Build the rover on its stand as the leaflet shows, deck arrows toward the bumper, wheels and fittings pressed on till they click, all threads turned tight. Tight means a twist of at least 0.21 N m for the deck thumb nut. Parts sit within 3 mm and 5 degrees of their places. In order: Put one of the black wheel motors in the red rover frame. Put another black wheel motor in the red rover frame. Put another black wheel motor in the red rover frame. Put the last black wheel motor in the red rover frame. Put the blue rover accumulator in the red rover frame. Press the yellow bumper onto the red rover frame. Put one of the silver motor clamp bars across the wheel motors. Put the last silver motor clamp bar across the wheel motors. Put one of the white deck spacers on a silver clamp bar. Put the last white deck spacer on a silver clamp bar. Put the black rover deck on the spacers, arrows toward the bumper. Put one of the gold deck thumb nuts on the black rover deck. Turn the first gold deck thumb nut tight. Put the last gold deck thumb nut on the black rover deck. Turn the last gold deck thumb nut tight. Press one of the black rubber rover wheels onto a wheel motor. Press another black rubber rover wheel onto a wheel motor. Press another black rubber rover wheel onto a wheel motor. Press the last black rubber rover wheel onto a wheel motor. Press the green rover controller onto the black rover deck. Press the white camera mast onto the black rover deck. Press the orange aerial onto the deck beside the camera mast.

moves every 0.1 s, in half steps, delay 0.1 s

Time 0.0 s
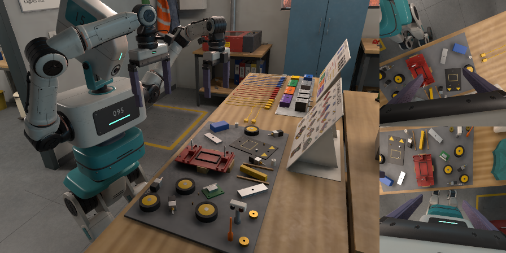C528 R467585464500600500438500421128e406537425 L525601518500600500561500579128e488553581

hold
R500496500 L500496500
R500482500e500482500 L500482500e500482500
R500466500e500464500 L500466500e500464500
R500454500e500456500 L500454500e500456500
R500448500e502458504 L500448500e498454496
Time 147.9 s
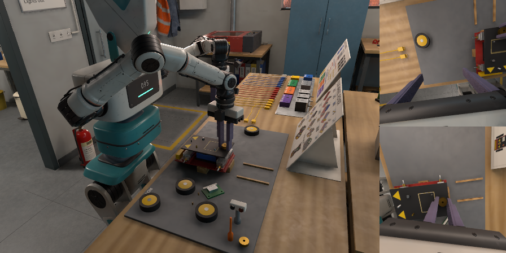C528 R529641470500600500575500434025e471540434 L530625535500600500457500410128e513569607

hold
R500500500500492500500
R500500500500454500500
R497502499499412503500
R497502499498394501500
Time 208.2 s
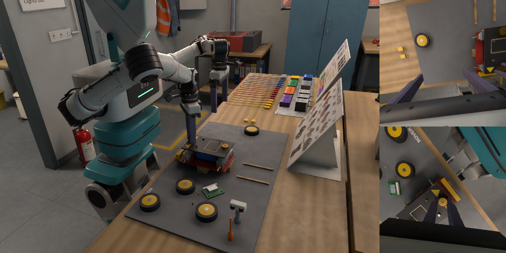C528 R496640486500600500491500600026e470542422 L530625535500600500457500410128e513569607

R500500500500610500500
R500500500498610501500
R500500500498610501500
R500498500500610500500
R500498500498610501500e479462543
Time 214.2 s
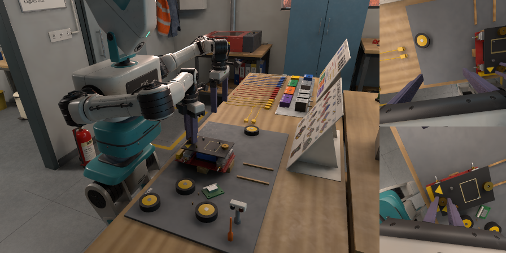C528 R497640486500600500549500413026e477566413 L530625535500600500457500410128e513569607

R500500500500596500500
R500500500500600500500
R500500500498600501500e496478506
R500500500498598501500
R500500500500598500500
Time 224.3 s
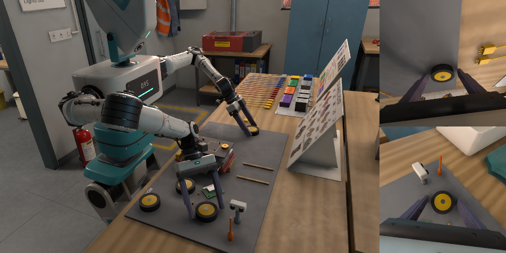C528 R508661406520582447406500465094e460564391 L571661539552582476542500591094e502584618

R500500500500500500460 L500498500500500500460
R500500500500502500460 L500498500500500500460
R500500500500502500460 L500500500500500500460
R500500500500500500460
R500500500500498500460 L500500500
R500500500500500500490 L500500500500500500460
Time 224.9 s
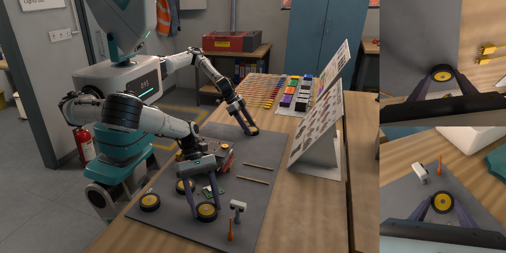C528 R508661406520582447406500465071e460564391 L571661539552582476542500591070e502584618

R500500500500500500490 L500500500500500500490
R500500500500500500490 L500500500500500500490
L500500500500500500490
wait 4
R500490500 L500490500
R500478500 L500478500500498500500
R500460504505502502500 L496460497500494504500
R502448513514508502500 L491448491502488513500e513484490
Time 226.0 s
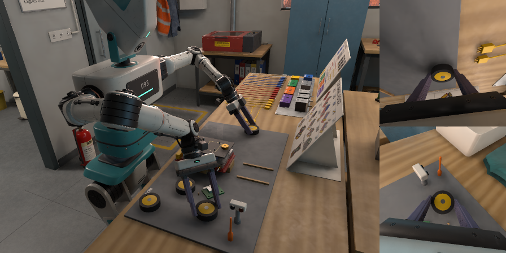C528 R508658406519583447406500465071e458561390 L570658539552582476541500591070e501583619

R501456526530516508500 L482460480505476524500
R504474540547524511500 L473482471509464538500e573464439
R505488548553528510500 L468496466508458545500e577458425
R507494552555528509500 L468500465506458546500e567466426
R507494552556528506500 L464504462504458545500e558478426
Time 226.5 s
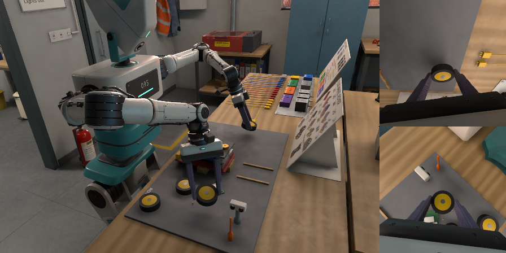C528 R509650416505598479401502485071e450562383 L564651532528596493512504599070e518575604

R509492551556528502500 L462504458499458545500
R509492551556528497500 L461502456495458545500
R512490552556528496500 L463500455490458545500
R513488551556528493500 L465500455488456544500
R515486550556526491500 L466500452485456543500
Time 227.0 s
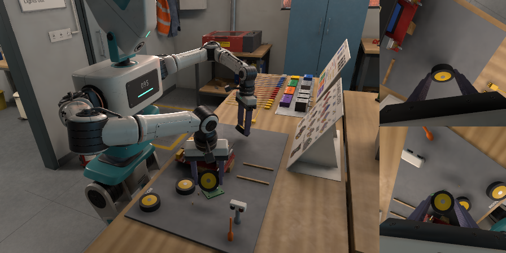C528 R511647431506595531401502513071e440573375 L554652520488599492470504595070e527575590

R515486550556526487500 L465498450480458541500
R517486550555528485500e445550478 L469496448476458538500
R517494545550526485500e450550484 L471496449473458537500
R519508540544524486500e460556490 L472494447471458536500
R514530529531516490500e476550496 L475494448467456533500
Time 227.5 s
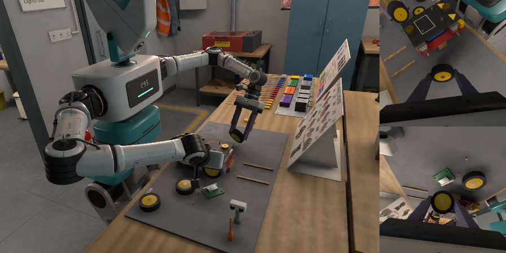C528 R516645444529567568408501538071e427587370 L545651506461584462433503574070e526582592

R509544518517510494500 L477494447465458530500e478524537
R503544512507504497500 L479502450468462526500e478526533
R501534506 L481510456475468521500
R499520503500500500500 L486520471485480514500
R501506502 L493524486494492505500
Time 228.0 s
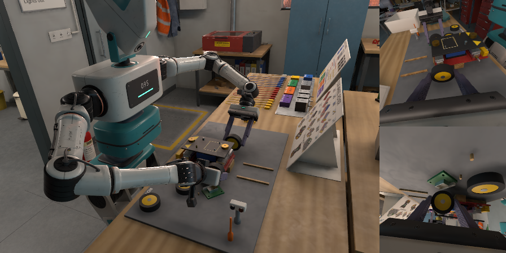C528 R518655448536557574410500544071e427595370 L540652493463559428411500546070e522589599

L497516495498498501500
L499506498
hold
hold
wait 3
R503498501 L501498497502500499500
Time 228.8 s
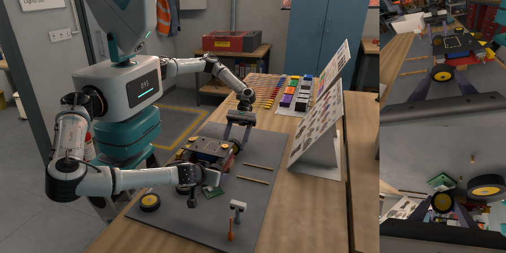C528 R518655448536557574410500544071e427594370 L539655492464557427410500544070e522590598

R506498504498498501500 L501498497504498498500
R507498505 L498500496
R503500507 L497500495
R503500507 L497500493
R503500507 L497500493
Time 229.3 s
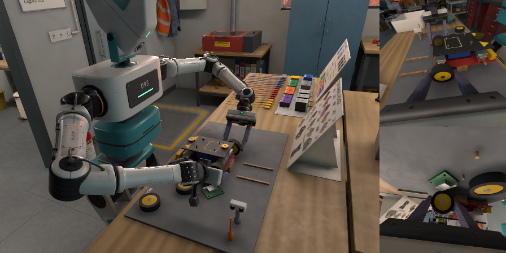C528 R519655449535558573410500543071e429594371 L539655490465559427410500544070e522590598

R504500509 L497500493
R505500511 L497498493
R505500511 L498498496
hold
L500498500
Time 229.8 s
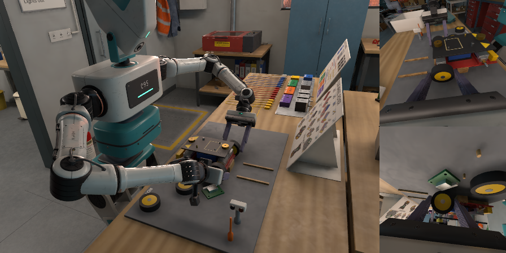C528 R520655449535558573410500544071e430594371 L538655489465559428410500544070e523590597

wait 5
R501500511
R500500509
hold
R500498509
hold
R502498508
R503498507
R503500507
hold
R503502507
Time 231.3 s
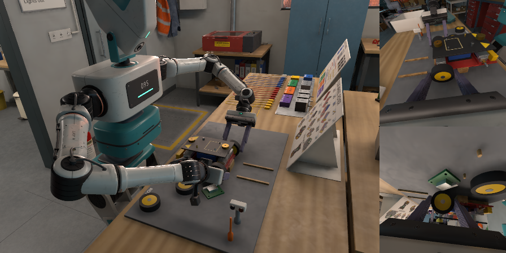C528 R520655449535558573410499543071e430594371 L538655489465559427410500543070e523590597

R502502508
R502504508
hold
R498504510
hold
R497502508
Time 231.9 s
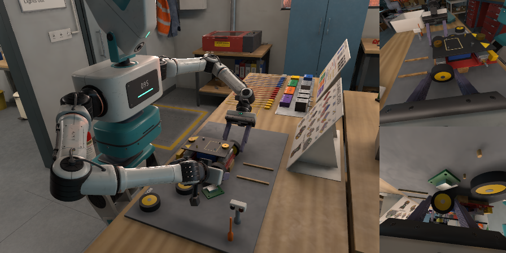C528 R520655449536558573410500544071e429594371 L538655489465559428410500544070e523590597

R495502509
R496500511
R496498511
R499498507
hold
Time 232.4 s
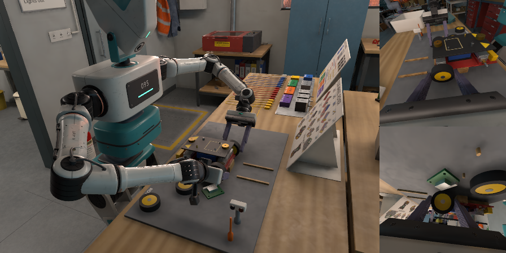C528 R519655450535559573410500544071e430594371 L538655489465559427410500544070e523590597

R501500506
R501500506500500500500
R500500504
R500498504
R503498505502500499500
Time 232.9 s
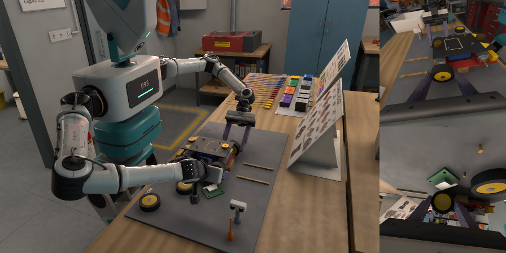C528 R520655451536559573410500544071e430594371 L538655489465559427410500544070e523590597

R503500507
R503500505
R502498504499502498500
R502498504
R503500505
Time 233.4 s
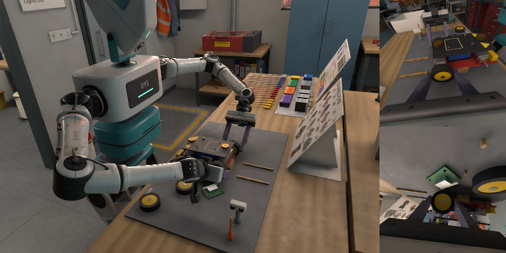C528 R521655452537558572411501545071e431594371 L538655489465559427410500544070e523590597

R503498507
R504498509
R505498511502500499500
hold
R503498510
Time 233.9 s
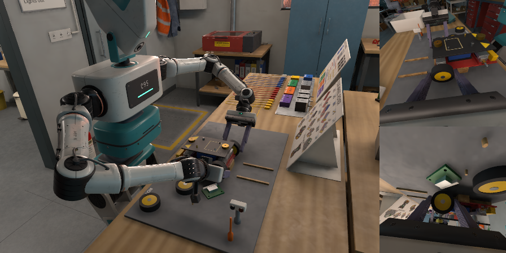C528 R521655452537558573410501544071e431595372 L538655489465559428410500544070e523590597

R503498510502500499500
R502498508502498499500
hold
R500500500500502500500 L501500502
hold
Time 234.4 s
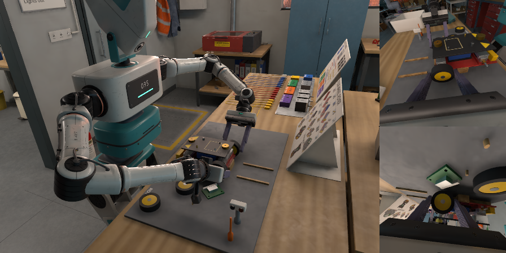C528 R521655452536557573410501544071e431595372 L538655489465559427410500544070e523590597

R501500502
hold
hold
R501500502498498501500 L497500493
R499500503499498503500 L490500485
R501500506 L490500485
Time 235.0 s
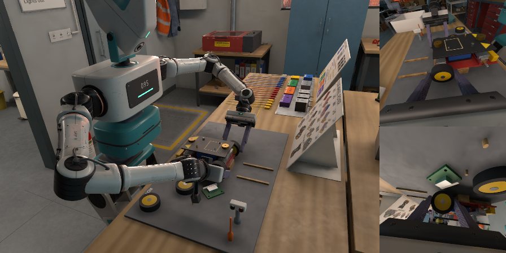C528 R521655452536558573410500544071e432595372 L538655488465559427410500543070e523590597

R505500511 L490500485
R507500514 L490500483
R509500518 L488500479
L488500479
hold
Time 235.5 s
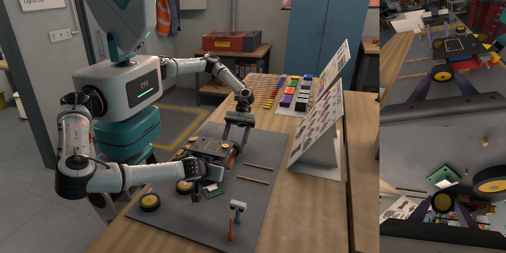C528 R521655453535559573410500544071e432594372 L538655488466559427410500543070e523590596

hold
R505500511 L491500486
R502500504 L495500494
R499500498 L497500499
R497500495 L500498504
R497500493 L500498504502502499500
hold
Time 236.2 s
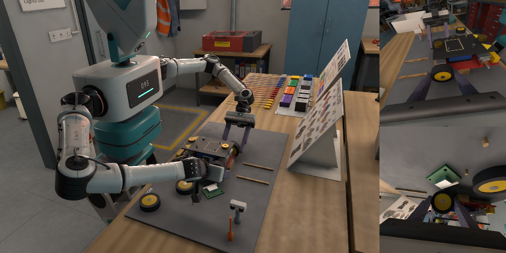C528 R521655453535558573410500544071e432595372 L538655488465558427410500543070e523591597

hold
R498500496 L500500504
R499500498500500500513 L499500503502502499514
hold
hold
hold
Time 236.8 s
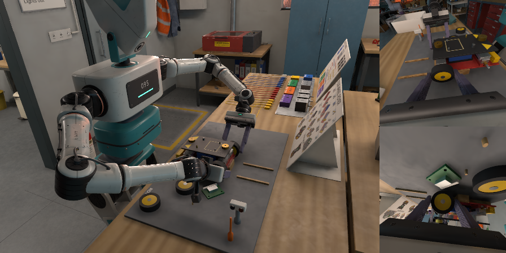C528 R521655452535558573410500544084e432595372 L537655488465558427410500543084e523591597

hold
hold
hold
hold
R493480486 L506478513
R484460470496500502500 L512452525
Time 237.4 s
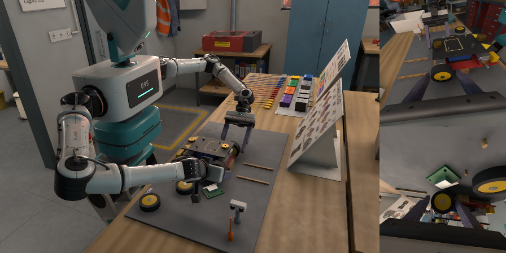C528 R520655452535558573410500544084e430594371 L537654488465559427410500544084e522590597

R462450454487500506500 L511422523
R441452442477498511500 L503406512502504499510
R424458430466498516500 L486412493509518491500
R413464424459500522500e444434494 L468432480516534483500e530454457
R409464421456500523500 L458466471520546477500e541454432
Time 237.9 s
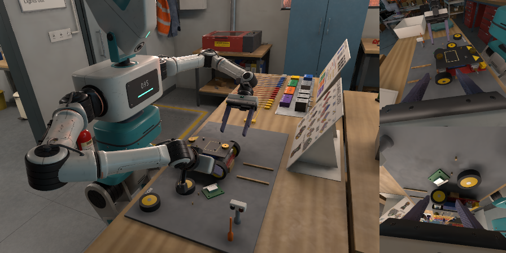C528 R506642436529575559410501544084e416579367 L537633491462564433414502551094e523581596

R408462420456500523500 L457494470523550474500e544460415
R409462417456500523500 L459508469523550474500e538464409
R409460417456498523500 L459508469523550474500
R412462422458498522500 L459510469520550473500
R419462428461500521500 L462510467517552470500
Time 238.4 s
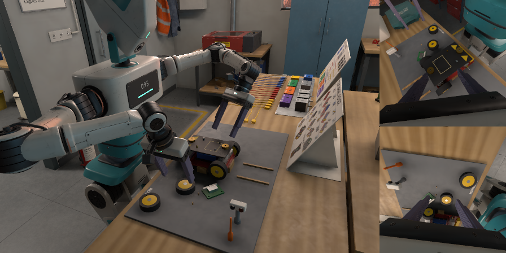C528 R482631414512596524410501544084e404571368 L526632482457585470448504586094e533570572

R434468441468500517500 L464510466511552468500
R453476456476498514500e493482503 L463508464509550467500
R469486473485500510500 L465506464503550465500
R482492486492500506500 L468508460499550465500
R493498495 L467506458497550466500
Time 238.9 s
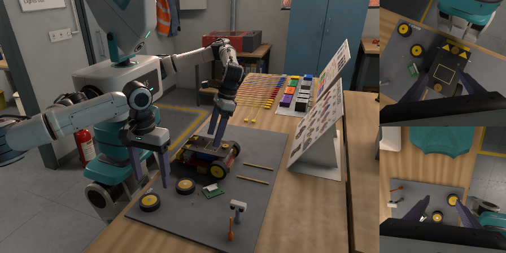C528 R468625402501600501410501544084e400568369 L516634472478597495496505600094e533562549

R499500498 L467506458497550466500e482468433
L468504456493550466500e479468441
L467504454489550468500e479474450
L464504453485550469500
L463502451482550471500
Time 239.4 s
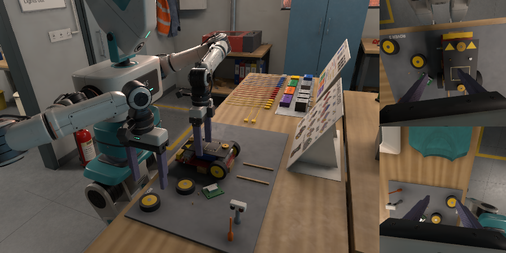C528 R467625401500600500410500543084e401568369 L507636460508599492545504589094e528555533

L462502449477550475500
L462502447475550476500
L462506447474550477500
L462512447474550477500
L464528453475544481500e499514479
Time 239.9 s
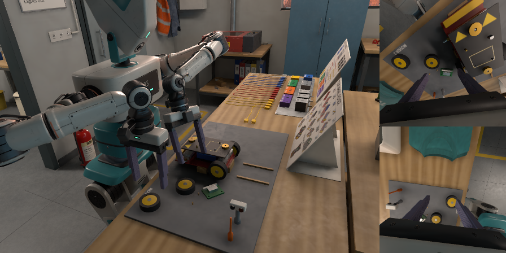C528 R467625401500600500410500543084e401568369 L497637446522590463582504557094e526555527

L469542462479538484500
R500500500 L477556475486526489500
L490560487493512495500
L497550495
L500534500
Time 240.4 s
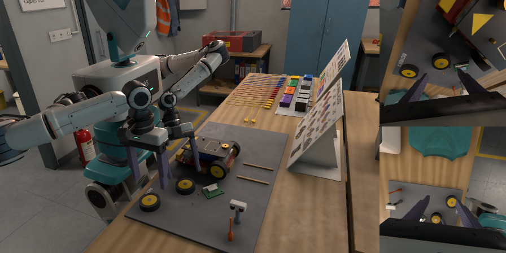C528 R468625401500600500410500543084e401568369 L490650438520582446594500534094e526564521

L500516500
L500506500
hold
hold
hold
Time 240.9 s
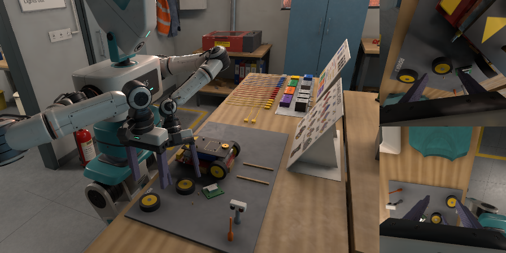C528 R468625401500600500410500543084e401568369 L490653438520582446594500535094e527566520

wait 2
L502516499
L502532499e501520493
L500532500e502518495
L501524502e500514496
L501518502
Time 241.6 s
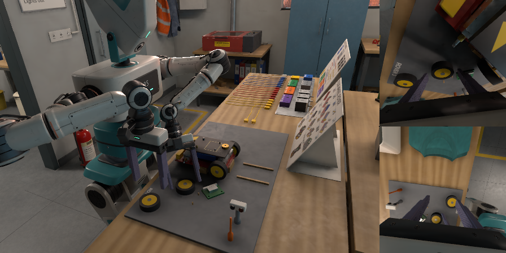C528 R468625401500600500410500543084e401568369 L490660438520582446594500535094e527570519

L502512499
hold
hold
L500500500500500500460
L500500500500500500460
L500500500500500500460
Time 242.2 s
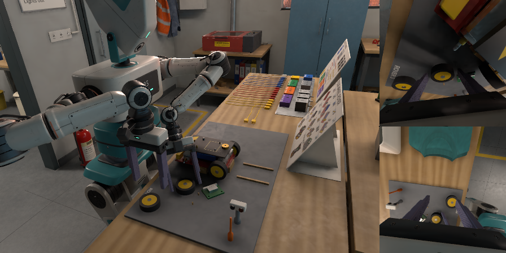C528 R468625401500600500410500543084e401568369 L491661438520582446594500535088e527571519

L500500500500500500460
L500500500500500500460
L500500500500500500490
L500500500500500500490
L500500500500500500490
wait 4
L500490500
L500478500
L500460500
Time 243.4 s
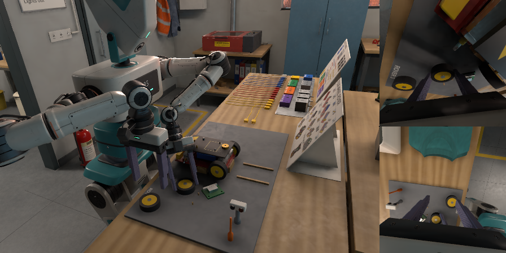C528 R468625401500600500410500543084e401568369 L491660438520582446594500535070e527570519

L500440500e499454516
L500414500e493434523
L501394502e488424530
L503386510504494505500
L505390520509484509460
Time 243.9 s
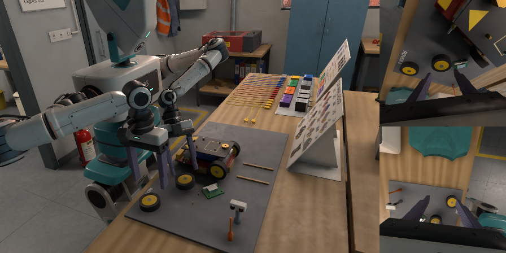C528 R468625401500600500410500543084e401568369 L491638438520582447594500535060e525553527

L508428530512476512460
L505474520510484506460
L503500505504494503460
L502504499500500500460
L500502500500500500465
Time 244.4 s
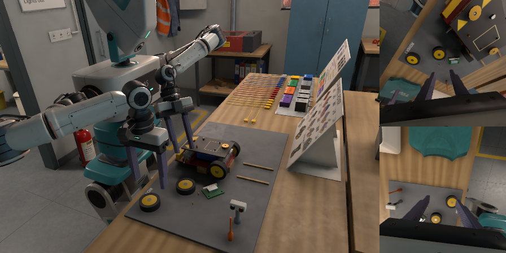C528 R468625401500600500410500543084e401568369 L492625443521587455588503547024e523547530

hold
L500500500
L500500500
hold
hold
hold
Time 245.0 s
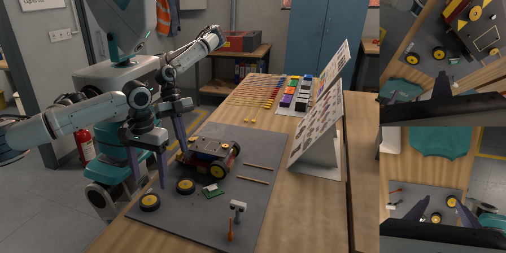C528 R468625401500600500410500543084e401568369 L492625443521587455588503547000e523547530

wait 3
L499504498500500500540
L499524494497504499540
L497546490496508495540
L496570487495512494540
L493586481492514493540
L494586483491512495540e509552472
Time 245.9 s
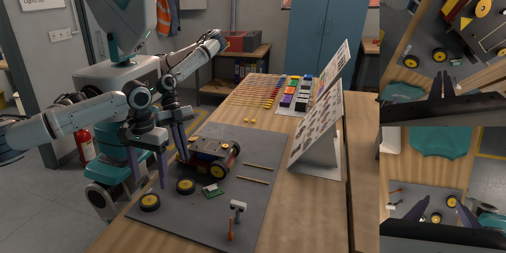C528 R467625401500600500410500543084e401568369 L491637440521585451591501540028e525556524

L495574489494510496540
L497554495496506497537
L501534497
L502516499
hold
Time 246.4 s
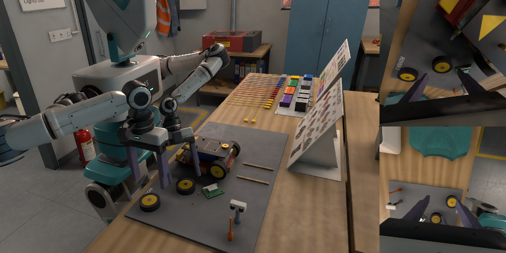C528 R468625401500600500410500543084e401568369 L491653438520582446594500535094e526565520

hold
L500500500
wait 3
L500516500
L500532500
L500534500500502500500
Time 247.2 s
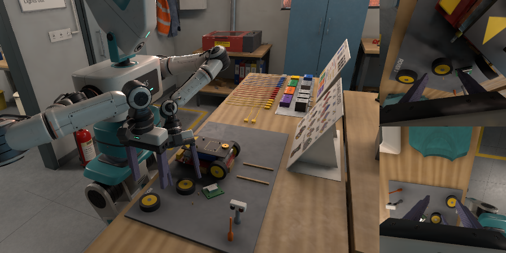C528 R468625401500600500410500543084e401568369 L491657438520582446594500535094e527568520

L500528500
L500518500
L500512500
hold
hold
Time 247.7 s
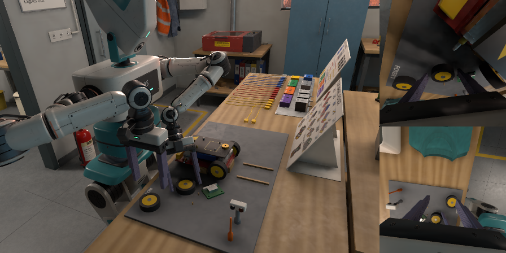C528 R468625401500600500410500543084e401568369 L491661438519582446594500534094e527572519

L500500500500500500460
L500500500500500500460
L500500500500500500460
L500500500500500500460
L500500500500500500490
L500500500500500500490
L500500500500500500490
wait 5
L500490500e498486501
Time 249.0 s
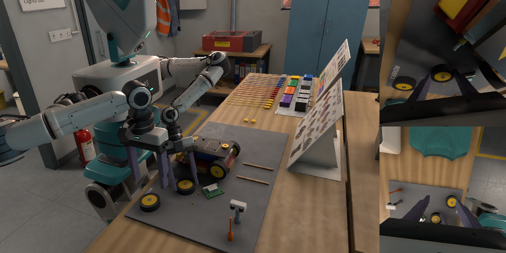C528 R468625401500600500410500543084e401568369 L491661438519582446594500534070e527572519

L500478500e496476502
L500458500
L500440500
L500414500
L503394501500498500500e488424530
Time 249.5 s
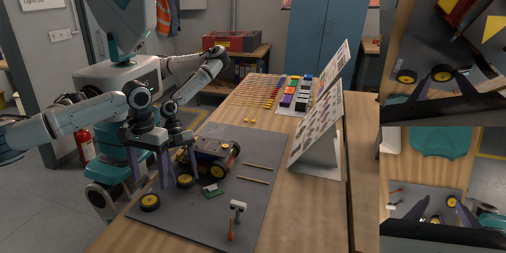C528 R468625401500600500410500543084e401568369 L491650438519582446594500534070e526561522

L504386509504492503500
L505390520508484507500
L510422540516470515500
L517460558524456522500
L518488567527448525500e493482514
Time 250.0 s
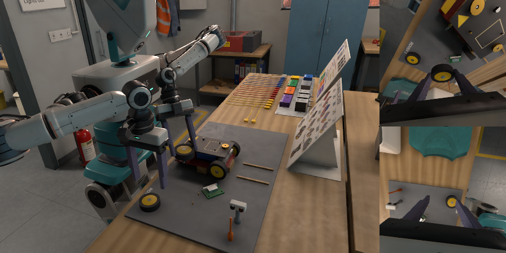C528 R467625401500600500410500543084e401568369 L492624444521588457587504550070e523546531

L518502567529448524500
L516506566527448525500
L514506566524448526500
L512504567521448530500
L511504566517448532500
